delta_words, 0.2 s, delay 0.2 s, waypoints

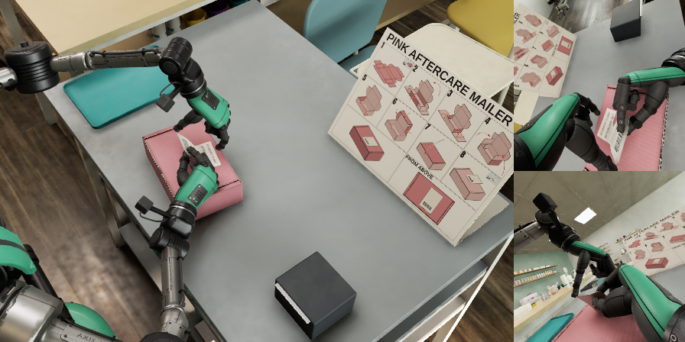R -151 952 822, -27 17 95, 83 -46 32, 0, tips 15 40 124, 17 52 126, 7 45 64, -10 43 57, -22 42 52. L -120 949 858, -27 96 7, -93 -27 24, 66, tips 11 18 120, 15 -82 125, 6 -44 72, -9 -40 64, -21 -40 58. Base. Camera 1895, 0 78 63, 100 0 0

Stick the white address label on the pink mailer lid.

R down 1 open 1t503505498i501495498m500500500r500500500l500500500 L left 19 away 29 close 18t504478504i500497500m500500502r500500502l500501502 B500500500
